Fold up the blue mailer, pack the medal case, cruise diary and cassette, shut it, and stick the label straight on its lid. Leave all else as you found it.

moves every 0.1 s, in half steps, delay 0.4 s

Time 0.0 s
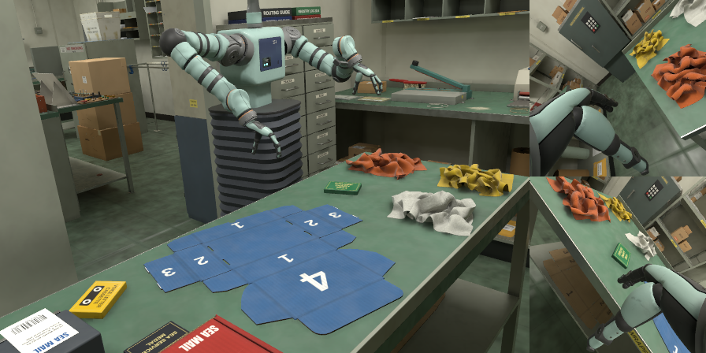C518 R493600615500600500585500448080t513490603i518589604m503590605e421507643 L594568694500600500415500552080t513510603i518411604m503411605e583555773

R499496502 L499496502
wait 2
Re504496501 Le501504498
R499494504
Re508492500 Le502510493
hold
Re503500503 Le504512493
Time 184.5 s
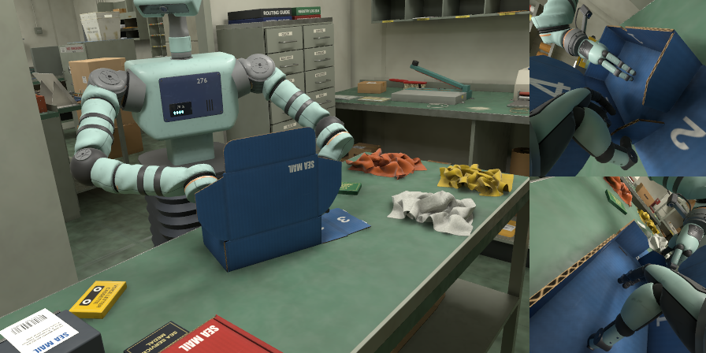C518 R480623498503600500592497540080t513490603i518589604m503590605e389571507 L518613502512597477589500546025t513487590i513434592m505463562e544580591

L490502459493500498500
L501500475
L514494521501500502500
L528486561507500504500
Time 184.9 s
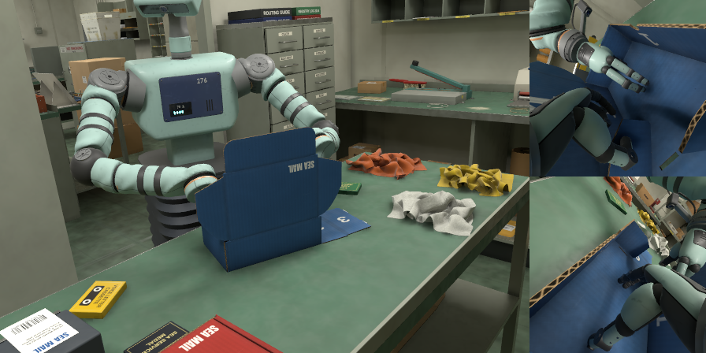C518 R480623498503600500592497540080t513490603i518589604m503590605e390571507 L507614494514595473589500546026t513487590i513434592m505463562e538581584

L554476565510500505500
L578466552508498506500
L575454543506492507500
L561448538504484507500e537480541
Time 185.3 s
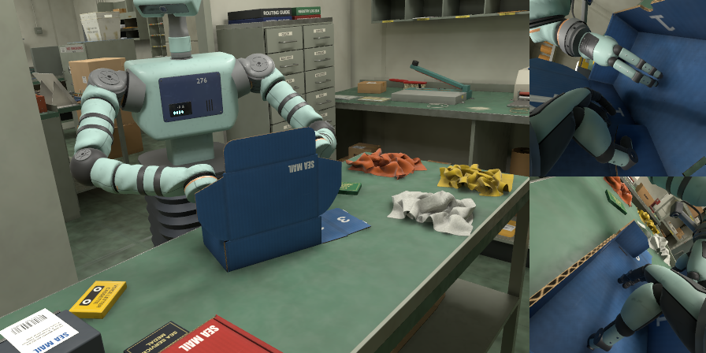C518 R480623498503600500592497540080t513490603i518589604m503590605e390571507 L506614489514595471589501546025t513487590i513434592m505463562e536580582

L550472537502476508500
L544500535501472510500
L541514534501470512500
Rm501499502 L542518531501468512500
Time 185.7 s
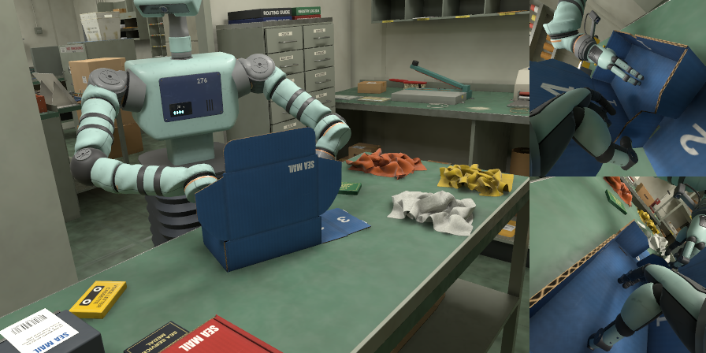C518 R480623498503600500592497540080t513490603i518589604m503590605e389571507 L520606503511597476587502549025t513487590i513434592m505463562e547577592

L542520531499468511500
L542526531498470509500
L551534531497470503500
L559542531496468499500
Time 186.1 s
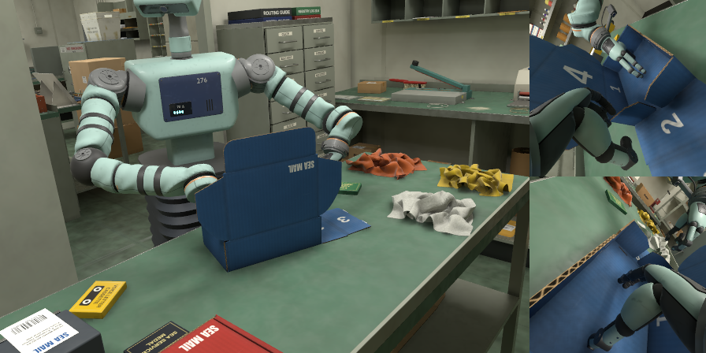C518 R480623498503600500592497540080t513490603i518589604m503590605e390571507 L530604511508597479575507566025t513487590i513434592m505463562e552577604

L563550532492470494500
L562552528491474490500e478530546
L540532515496484493500e482522524
L514510504
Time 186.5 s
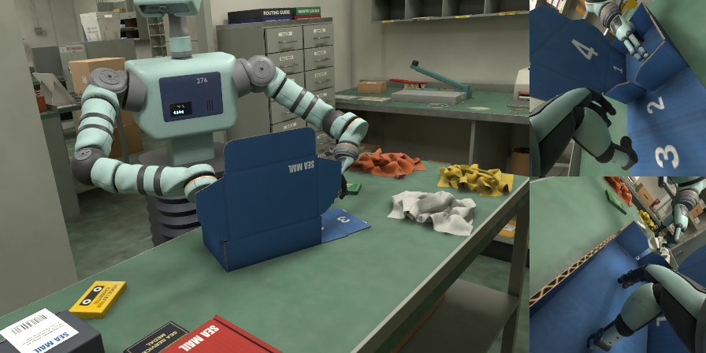C518 R480623498503600500592497540080t513490603i518589604m504590605e389571507 L538609517507598480559512580025t513487590i513434592m505463562e552581616

hold
hold
hold
Rm500500501
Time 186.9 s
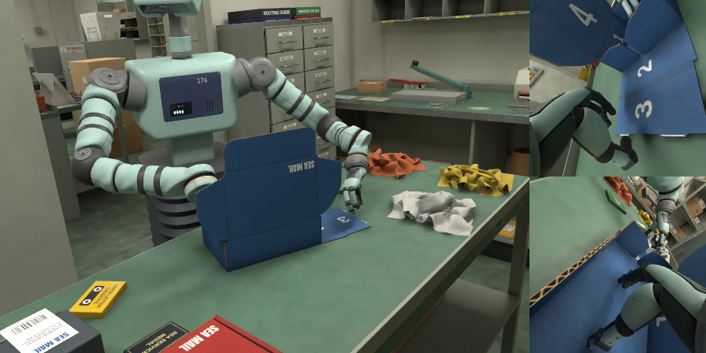C518 R480623498503600500592497540080t513490603i518589604m504590605e389571507 L551619524516596477541515590025t513487590i513434592m505463562e548586625

hold
hold
hold
hold
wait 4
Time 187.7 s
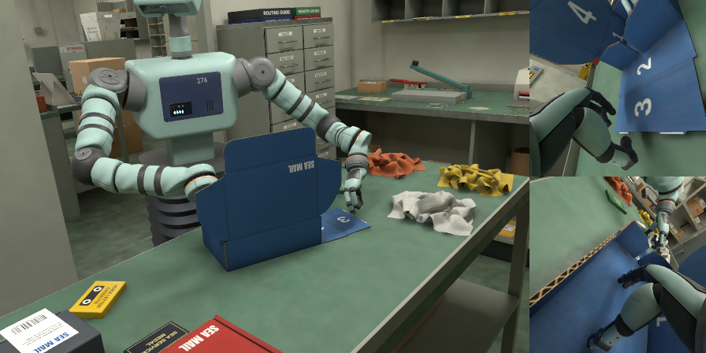C518 R480623498503600500592497540080t513490602i518589604m503590605e390571507 L552620524516596477541514590025t513487590i513434592m505463562e548586625

Rm500500502
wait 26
Rt501504500m501500502
hold
hold
hold
Rt501504501
Rm500500502
hold
hold
hold
hold
L501514498499500502500
Rm500500501 L501528498
L499528498501498502500
L497520497
L492512494
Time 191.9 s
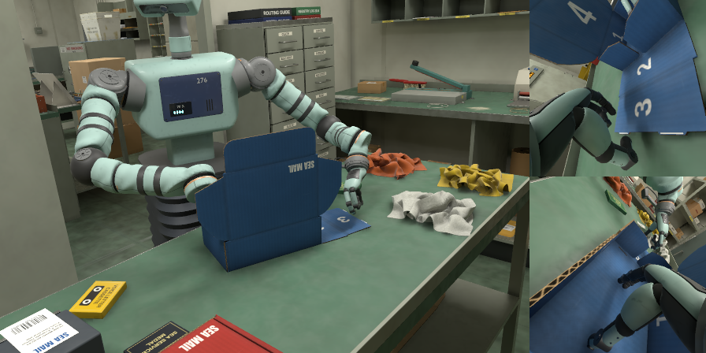C518 R480623498503600500592497540080t513490602i518589604m503590606e389571507 L551620524516596477541514590025t513487590i513434592m505463562e548586625

L488504493
L486502494
L488502493499500502500
L492502494492502515500
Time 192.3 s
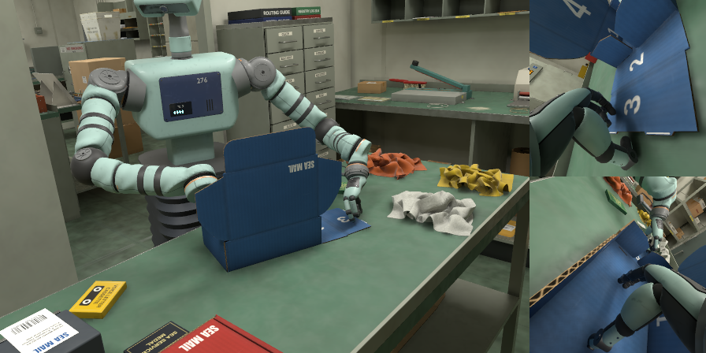C518 R480623498503600500592497540080t513490602i518589604m503590605e390571507 L551625523515596477540515590025t513487590i513434592m505463562e546588625

L497500497487502529500t503499500
L499498498485500534500t505498500
L501498498485498534500t506498500
Rm501501502 L501498498483498534500
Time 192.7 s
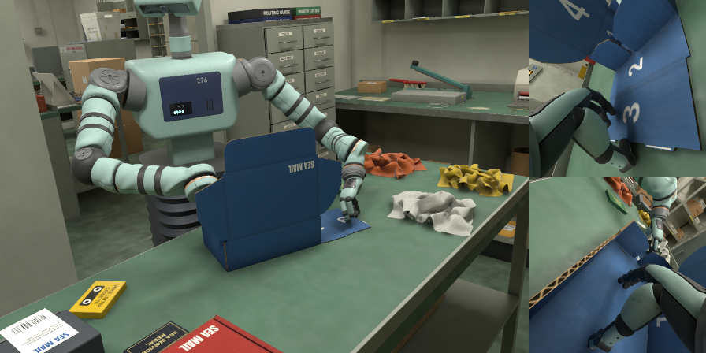C518 R480623498503600500592497540080t513490602i518589604m503589605e390571507 L548625522513596476540517590027t510488591i513434592m505463562e545589624

L499498496483500534500t507498500
L499494496486500529500t507497500
Rm501502501 L497494497488498524500
L494490495489498520500t508496499
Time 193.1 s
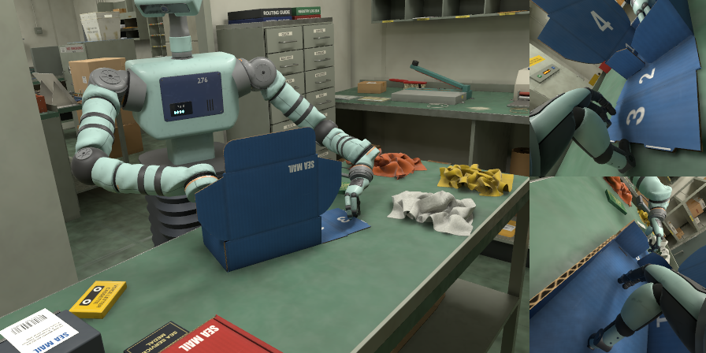C518 R480623499503600500592497540080t513491602i518589604m503589605e390571507 L548624522490593466534535587027t510488591i513434592m505463562e545590626

Rt502504500 L493486496490500517500
Rm501503501 L490482495493500512500
L485482492497498505500t508496499
Rm501504501 L483480490501498498500
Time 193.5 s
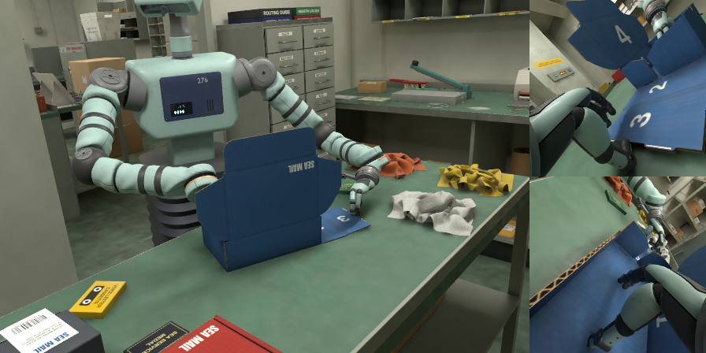C518 R480623499503600500592497540080t513491602i518589604m503588605e389571507 L549622522473586457526549583027t511488591i513434592m505463562e542592626

L478478488503500495500
Rt501502501m501505501 L470476484504500491500t508497500
L463478481506500486500
Rm501505501 L461474482506504484500t503499500
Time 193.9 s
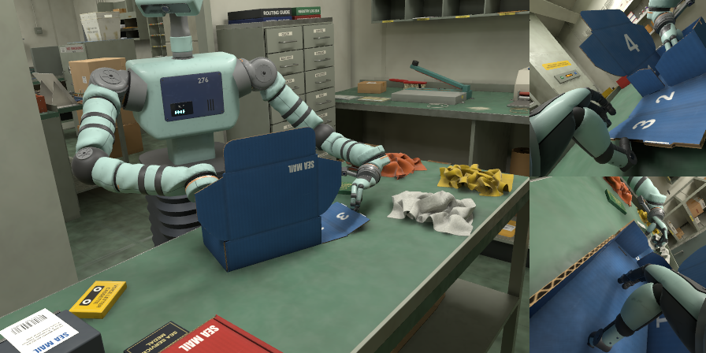C518 R480623499503600500592497540080t514492602i518589604m504588605e389571507 L548618522468583455523553581025t512487590i513434592m505463562e542593626

L457474481504508484500
L454482478506508486500t501500500
L459492481507504488500t499500500
Rm501505501 L494506495501496498500t499499501
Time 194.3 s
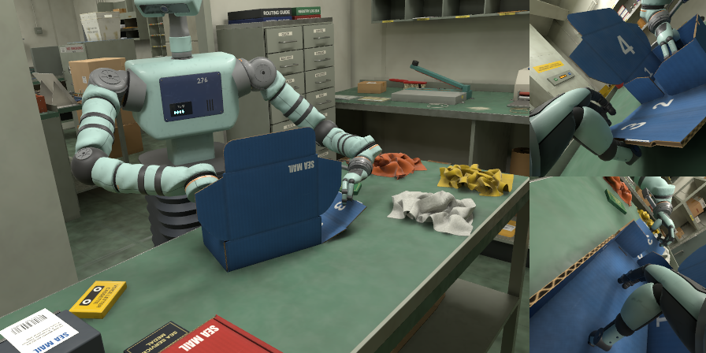C518 R480622498503600500592497540080t514493603i518589604m504589605e390571507 L542613519476588458528548583023t519485590i513434592m505463562e544590626

Rm501506500 L528518511496492509500t499498500
L532520516495506510500t498499500
Rm500506500 L519516515493522504500
L512512513492528502500t498500500
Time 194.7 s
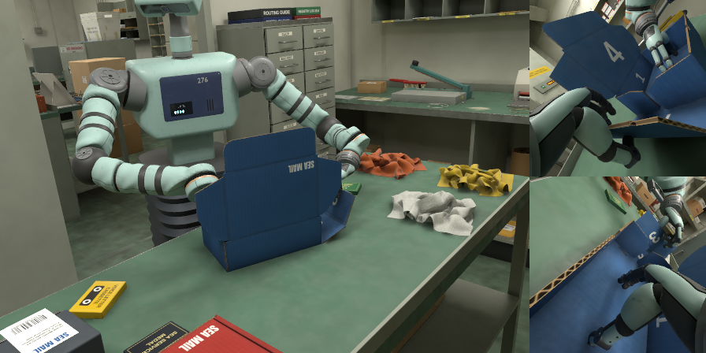C518 R480622499503600500592497540080t514493603i518589604m504588606e390571507 L535610516483591463536541584026t516487591i513434592m505463562e547587622

Rm500506500 L510510514492530502500
L510510514492530502500t498500500
L510510512492530502500
L510512512492528502500t499501500
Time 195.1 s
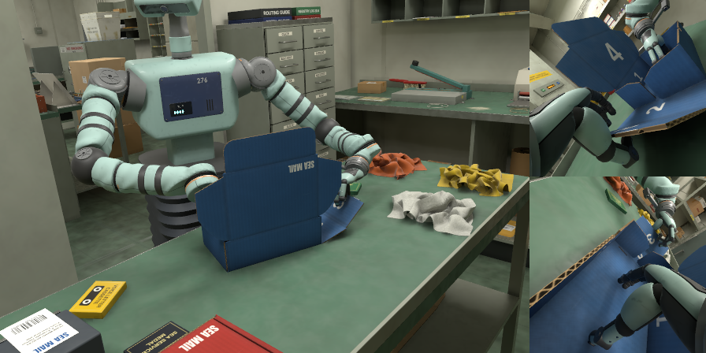C518 R480622498503600500592498540080t514494603i518589604m504589605e390571507 L540614519475588461541547578024t515486591i513434592m505463563e546588624

L510510512492526502500
Rm500507500 L504506507497518503500t500501500
L501500502
hold
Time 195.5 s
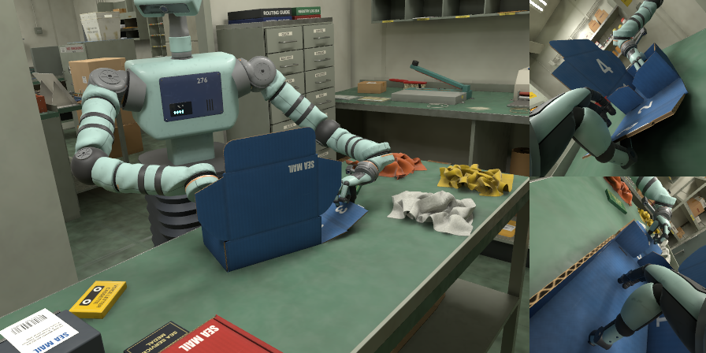C518 R480622498502600500592498540080t514494603i518589604m504589605e390571507 L541616522464585462557552563025t513486591i513434592m505463563e546588619

hold
hold
hold
hold
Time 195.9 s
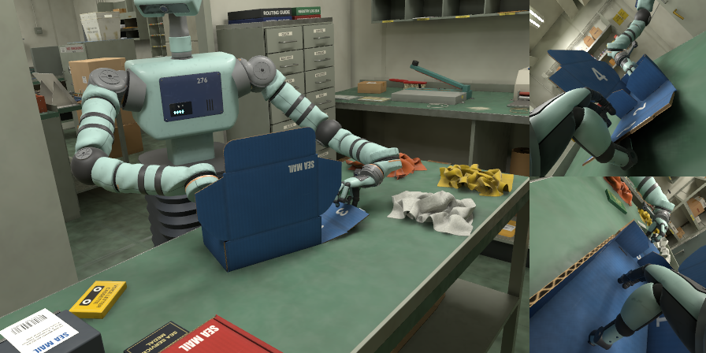C518 R480622498502600500592498540080t514494603i518589604m504589605e390571507 L542617524459584464563555555025t513487591i513434592m505463563e546587615

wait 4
Rm500508500
hold
hold
hold
Rm500508499
hold
hold
hold
Rm500502500
Rt502502500m500499501
Rm500497501
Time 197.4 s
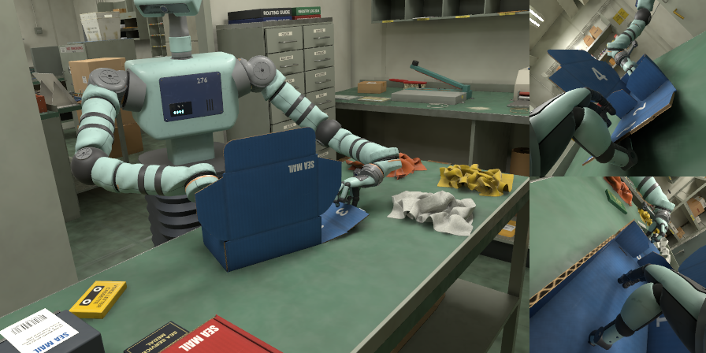C518 R480623499502600500592498540080t514493603i518589604m503592605e390571507 L542617524459584464562555556026t513487591i513434592m505463563e546587615

Rm500496502
Ri500501500m500494502
Rm500493503
Rm500491503
Rm500490503
Rm500489503
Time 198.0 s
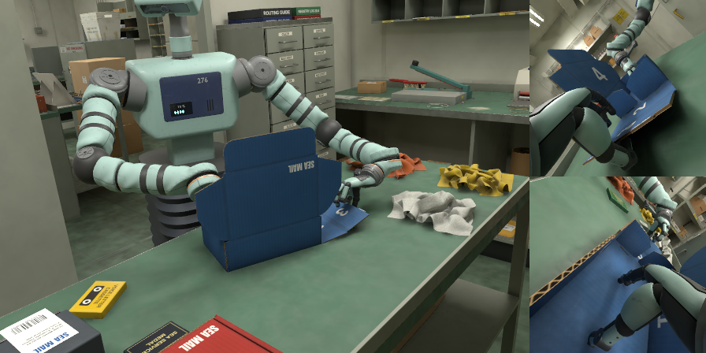C518 R480623499501600500591499540080t514492602i518589604m503597604e391571507 L542617524459584464562555556026t513487591i513434592m505463563e546587615

Rm500487503
Rm500486503
Ri501500500m500485503
Rm500484503
Rm500483504 L499498498
Rm500482504
Rm500481503
Ri500502499m500480503
Rm501479503
Rm501478503
Ri500503499m501478503
Ri500504499m501477503
Rm501476503
Rm501475502
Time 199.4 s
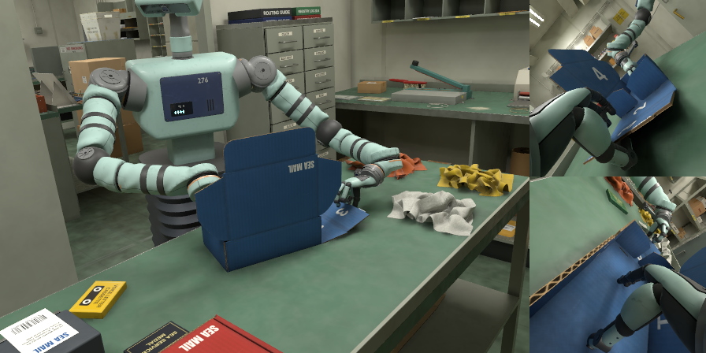C518 R481623499502600500591498541080t514490602i518588605m503595604e390571507 L542617524459584464562555556026t513487591i513434592m505463563e546587615

Rt501504501i500501500m501474502
Ri499500500m501475502
Ri500499500m500477502
Ri500499500
Rm500481502
Ri500501500m500483502
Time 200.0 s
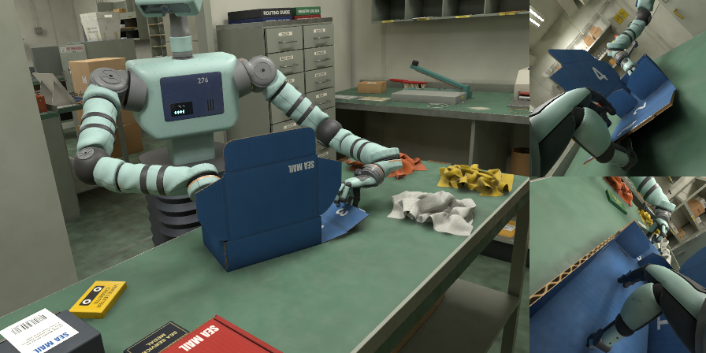C518 R481623499502600500591498541080t514490602i518590604m504590604e390571507 L542617524459584464562555556026t513487591i513434592m505463563e546587615

Rm500485502
Rm500486502
Rm500487503
Rm500488503
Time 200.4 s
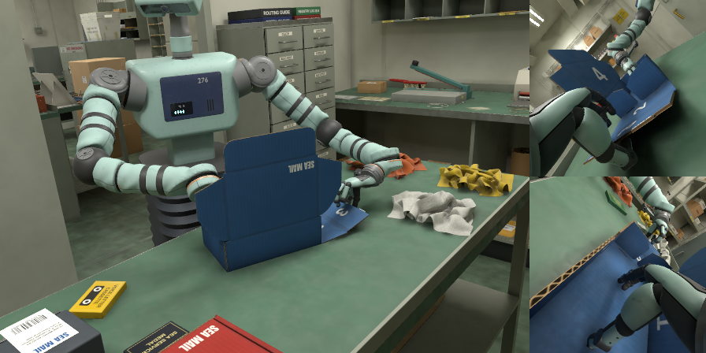C518 R481623499503600500591497541080t513491602i518589604m504584605e390571507 L542617524459584464562555556026t513487591i513434592m505463563e546587615

Rm499489503
Rm499490503
Rm499491503
Rm499492503 Lt500499500i500502500
Rm499493503 L504504501498502501500t501495500i501505500
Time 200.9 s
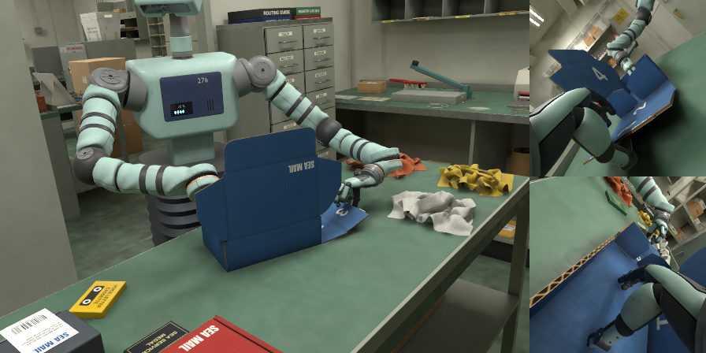C518 R481622499503600500591497541080t514491603i518589604m504585605e390571507 L542617524459584464562555556026t513487591i513434592m505463563e546587615

L509510504495504504500
Rm499494502 L507508502i501505500
Rm499495502 L504502499499500502500i500505500
Rm499496502 Li500505500
Lt500499500i500505500
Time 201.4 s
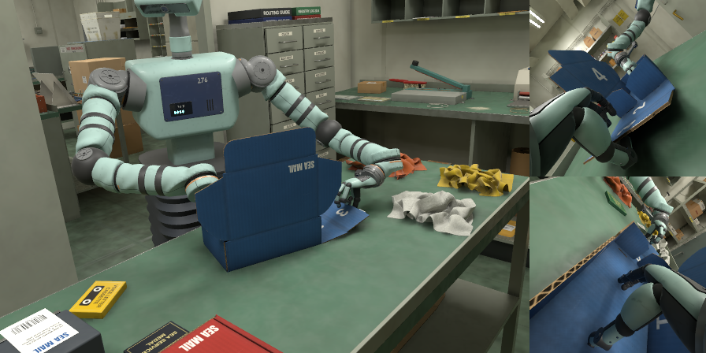C518 R480622499504600501591496541080t513492603i518589604m504586606e390571507 L543618524458583463563556554022t513485591i514437592m505463563e546587615

Rm499497502 Lt500497500i500505500
Rm499498502 Lt501496500i501505500
Rm499499502 Lt501496500i501505500
Lt501496500i501505500
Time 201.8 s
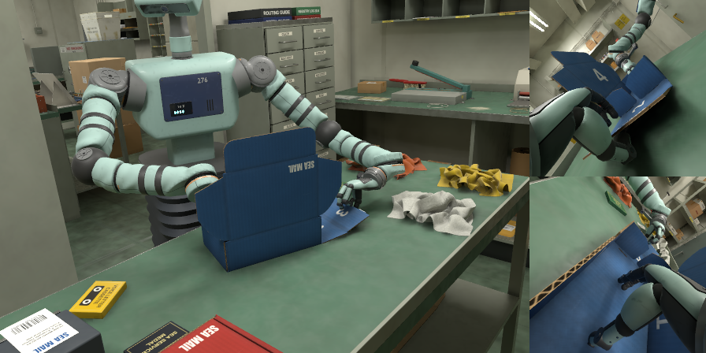C518 R480622499504600501591496541080t513493603i518589604m504586606e390571507 L543619524456582462562558553016t514482591i514443592m505463562e546588614

Rm499500501 Lt500496500i500505500
Rm498501501 Lt500496500i500505500
Lt500496500i500505500
Rt502501500m498502501 L499496498t500496499i501505499
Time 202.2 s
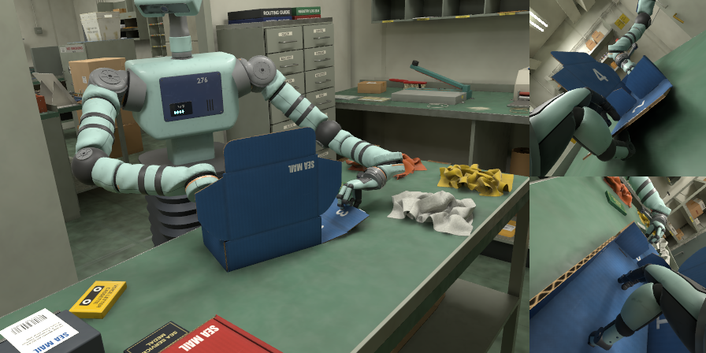C518 R480622499503600500591497541080t513493603i518589604m504586606e390571507 L543619524456582462562558553010t515478591i515448592m505463562e546587614

L490484495507502494500t500496499i501505499
Rm498503501 L478470490511506486500t500500499i500502499
L473462485514508483500t501496498i501504498m500500499
Rm498504501 L473460485516506483500t502490495i502508495m500500497
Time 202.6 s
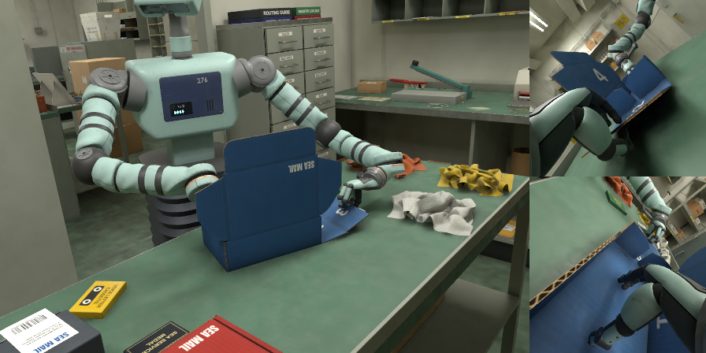C518 R480622499503600500591497541080t513493603i518589604m504587606e390571507 L543619524456582462562558553003t515474591i515453592m505463562e546587614

L470462482517508479500t502485492i503512491
Rm498505501 L465466481519510474500m500500497
L465468481519512472500t502485493i503513492m500500497
L463472481521512471500
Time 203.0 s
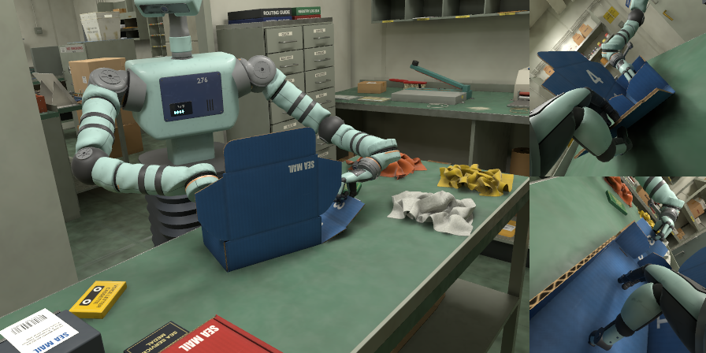C518 R480622499503600500591497541080t513494603i518589604m504587605e390571507 L539613522464589471570546555000t515473590i516457591m505463562e549584613

Rt503501500m498506501 L463478481519508474500i503511493m500500497
L465484481516506477500t502484492
Rm498507500 L466488483514504477500i502510492m500500497
Rm498507500 L466492483514504477500
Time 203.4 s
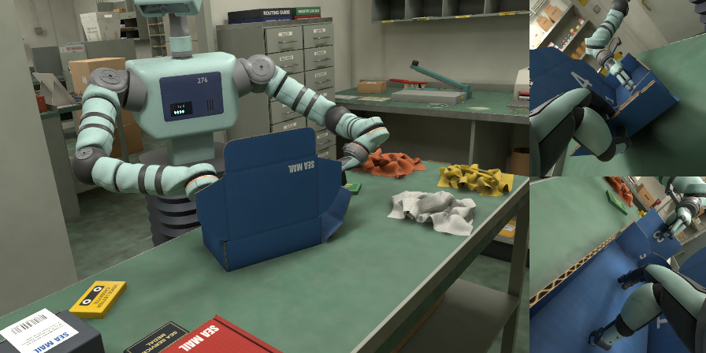C518 R480622499503600500591497541080t513494603i518589604m504587605e390571507 L533606519482597487581523554000t515472590i517460590m505462558e553576608

Rm498508500 L468492482515504479500
L465494481515504479500
Rm498508500 L456498477514504477500
L449504473516504477500
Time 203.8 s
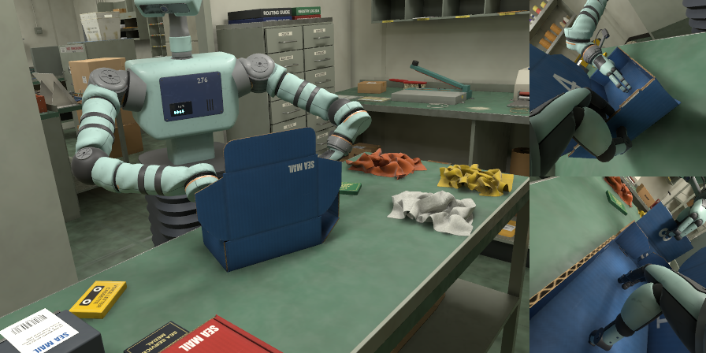C518 R480622499503600500591497541080t513494602i518589604m504588605e390571507 L526601517501600499585499552000t515472590i517461590m505460557e555568598

Rm498509500 L442508471516506477500
L442512471514506475500i502508494m500501499
L463514480510502485500
Rm498508499 L487510491t502482491
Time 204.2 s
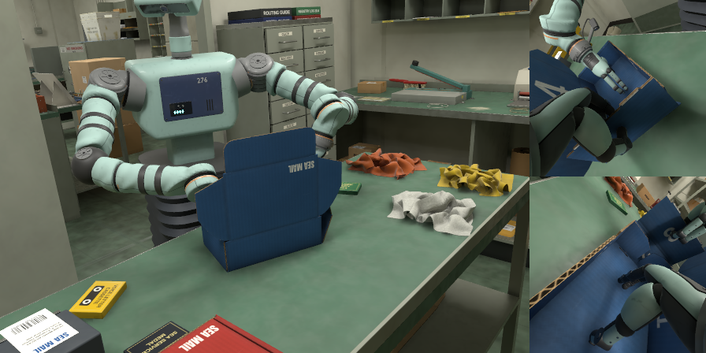C518 R480622499503600500591497541080t513494602i518589604m503588605e390571507 L518599513520597510585478548000t514473590i517462589m505460556e553561587

L497506497501500502500t502480489i501505496
Rm500497501
Rm501494502
Rm502491503
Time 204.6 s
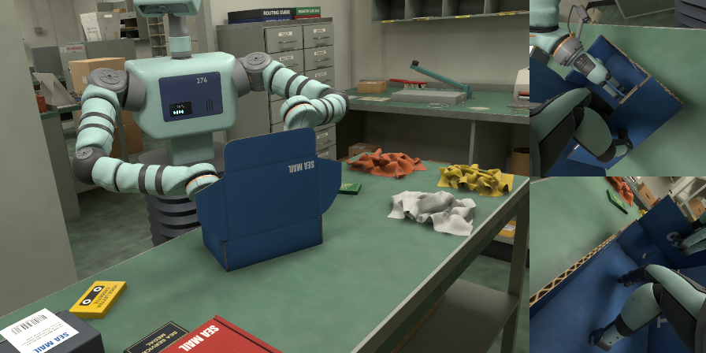C518 R480623499501600500591499541080t514494602i518589604m502597605e390571507 L510599509536592518581460543002t515475592i517463589m505458556e545556573

Rm502489503 Lt502480488
Rm501487503
Rm501485503 Li501505497
Rm501484503
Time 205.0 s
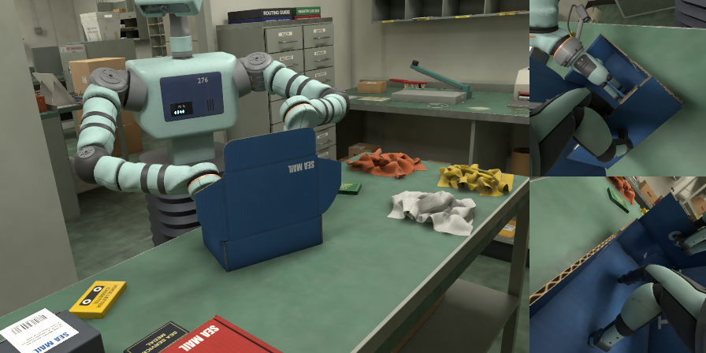C518 R480623499500600499591500541080t514492602i517589604m502601603e391571507 L510599509536591518581460543001t515475592i517463589m505458555e545556573

Ri501500500m500483503
Rm500483503
Rm499484503
Rm499485503
Rm499486503
Rt500503501m499486503
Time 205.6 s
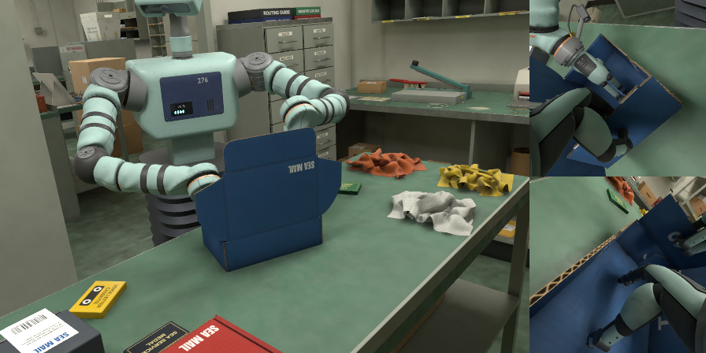C518 R480623499501600500591499541080t515491602i518589604m504595603e391571507 L510599508536591518581460543001t515474592i517463589m505458555e545556573

hold
Rt499503501i499500500 Lt503480488i501505497
hold
Rm500488503
Rt499504500 Lt503480487
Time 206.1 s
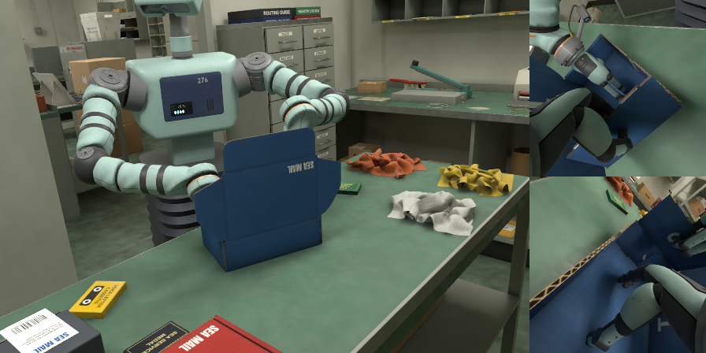C518 R481623499502600500591498541080t516491602i518589604m504589604e390571507 L510599508536592518581460543001t515474592i517463590m505458555e545556573

Rt498504500 Li501504497
Rm500488503
Rm500488504
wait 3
Li501504498
Rm499489502
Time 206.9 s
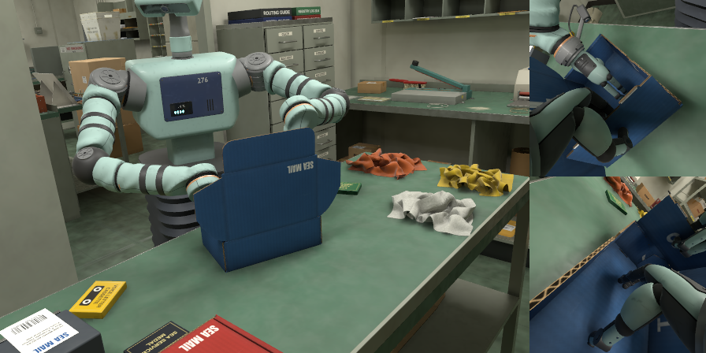C518 R480622499503600500591497540080t514493602i517589604m504589605e390571507 L510599508536592518581460543001t515474591i517462590m505458555e545556573

Rm499490502
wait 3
Rm500491502
Lt503480486
Li501504498
Rm500492502
hold
hold
Rm500493502
Li501504498
hold
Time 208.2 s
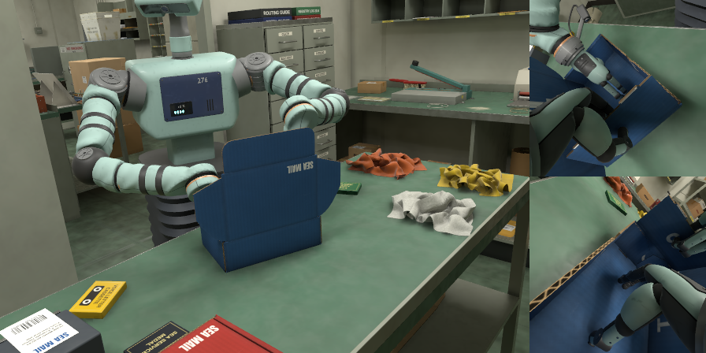C518 R480622499503600500591497540080t514493602i517589604m503588605e390571507 L510599508536591518581460543001t515473591i517462590m505458555e545556573

hold
Rm500494502
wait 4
Rm499495502
Li501503499
hold
Lt502482488m500502500
Rm500496502 L505504503496500509500t501492496i500501499m500501500
L517498508492500517500t500501500i500500499m500501500
L531496514490500524500t500502500i500499500m500501500
L546494522486498531500t500503500i500499500m500499500
L553490524485496534500t500503500i499498501m500499500
L552488522484496532500t500504500i499493501m500501501e526530567
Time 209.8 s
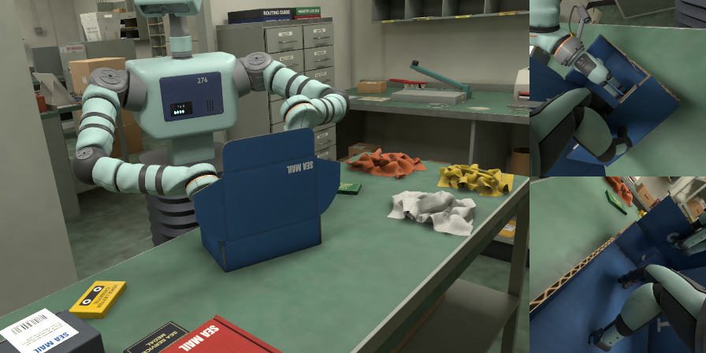C518 R480622499503600500591497540080t514493602i517589604m503589605e390571507 L510599509535592517582462543001t515473591i517461591m505458555e546556574

Rm499496502 L547488520484494530500t499508501i498486501m500503503
L543486519484492530500t499510500i498481500m500504505
L541482519484492530500t498513501i498481500m500502503
L543482519483490528500t499514506i498481501m500502504
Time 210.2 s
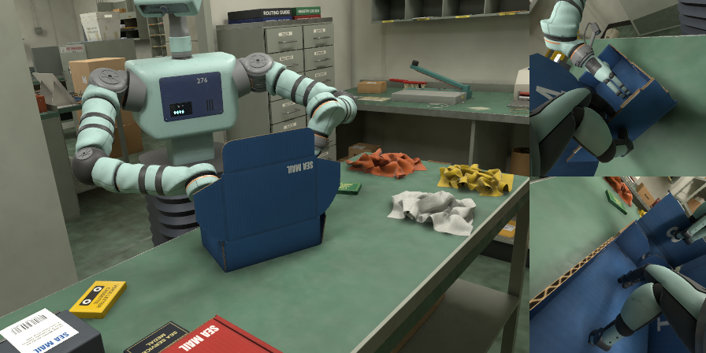C518 R480622499503600500591498540080t514494602i517589604m504589605e390571507 L518597513515599508587483547004t515476591i516460591m505458555e553560586

Rm499496502 L548488521481488528500t499515511i499484507m500502503
L555494524481486526500
L562502528483484526500t500504504i500493506
L567514530484484523500t499499498i500497502
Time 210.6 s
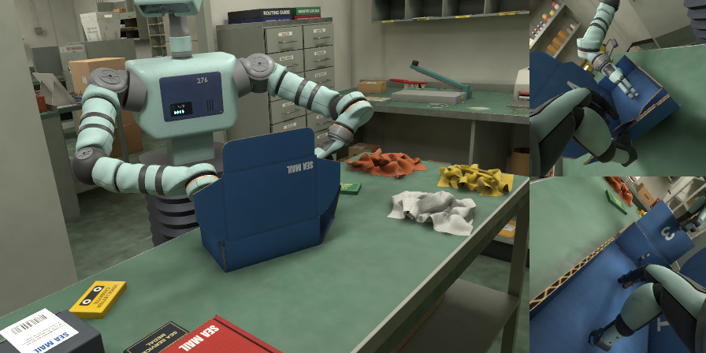C518 R480622499503600500591498540080t514494602i517589604m504589605e390571507 L527594517492600495585510552022t514486591i514442592m505461559e557566600

Rm499497502 L567534530483482521500t500497497
L562550528483480520500
L539540518489486514500
L512516505
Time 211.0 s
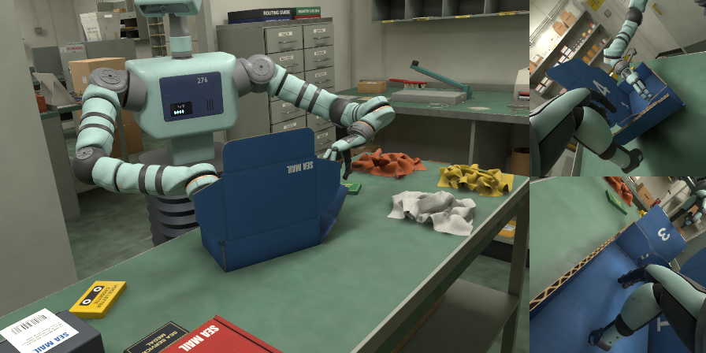C518 R480622499503600500591498540080t514494602i517589604m504589605e390571507 L539592522473594478574535557043t513500602i513426599m505463562e557571613

L501502498500498500500
hold
hold
hold
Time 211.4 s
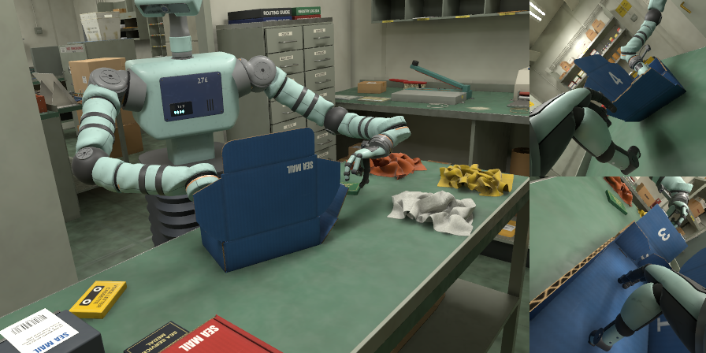C518 R480622499503600500591498540080t514494602i517589604m504589605e390571507 L551600528464586463560552561041t513497599i513424599m505463562e554579621

hold
hold
Rm499498502
hold
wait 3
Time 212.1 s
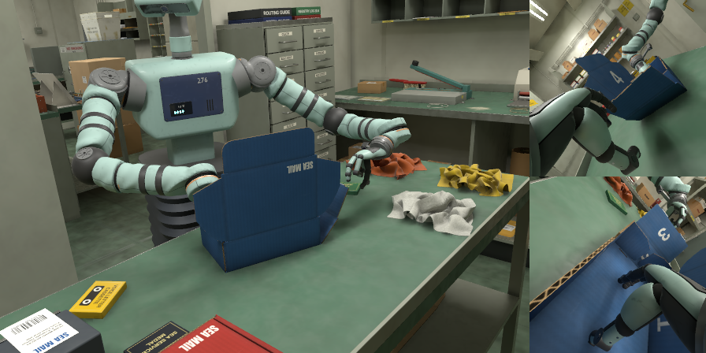C518 R480622499503600500591497541080t513494602i517589604m503589605e390571507 L551601528464586463560552561041t513497599i513424599m505463562e553579621

hold
hold
Rm498498502
hold
hold
hold
Rm499499502
hold
hold
hold
hold
hold
hold
Rm499499501
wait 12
Rm499500502
hold
hold
hold
hold
hold
hold
hold
Rt500500501
hold
hold
Rt501501500
hold
hold
Rm499501501
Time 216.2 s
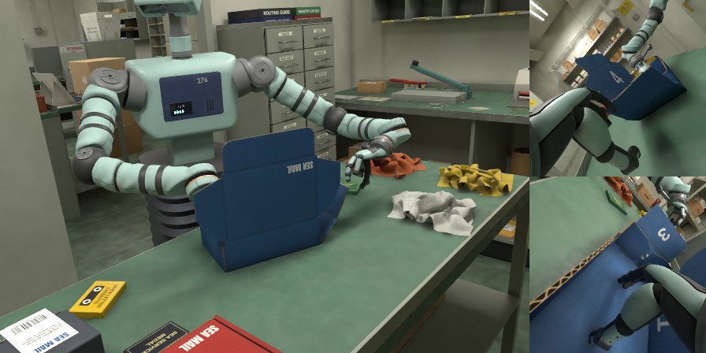C518 R480622499503600500591498540080t514494603i517589604m503589605e390571507 L551601528464586463560552561041t513497599i513424599m505463562e553579621

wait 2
Li500499500
Lt500502502i500497503m500500506
Lt500506504i502493505m499495522
Lt502510505i504491505m498474538
Lt502510503i504493503m498454536
Lt500507501i503497501m499456522
Li502497499m500471507
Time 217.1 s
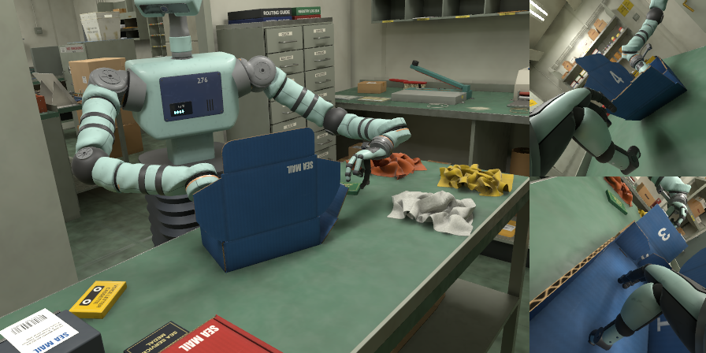C518 R480622499502600500591498540080t514494603i517589604m504590605e390571507 L551601528464586463560552561042t513498599i513423600m505464563e553579621

Li501498499m500484500
Rm499501501 Lt499501500
Li500499500
hold
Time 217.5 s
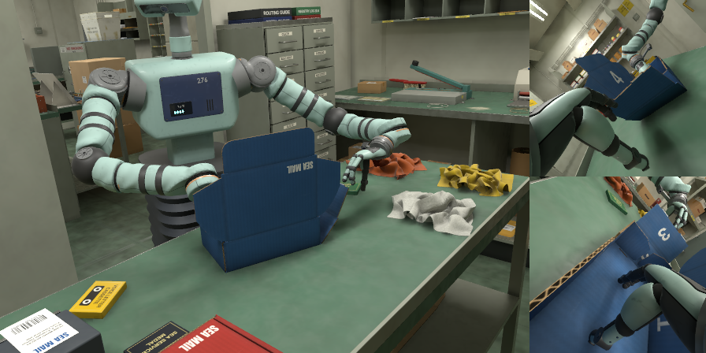C518 R480622499502600500591498540080t514494603i517589604m504590605e390571507 L551601528464586463560552561077t514509604i517413605m503426605e553579621

hold
L475508478t500497501i500506501m500502500
L451516462t500492501i500511501m500508500
L448502463497506503500t500488501i500507501m500512500
